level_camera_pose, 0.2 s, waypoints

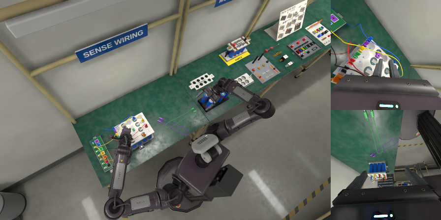R 357 1274 661, -57 74 -35, 53 0 -85, 110. L -198 1309 456, -16 66 73, 38 -64 67, 18. Base. Camera 1560, 6 91 42, 100 -7 0
R589819415443574465553500415110 L451827364484566573538436567018 B500500500

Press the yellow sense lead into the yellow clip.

L445828364487573567510434574018
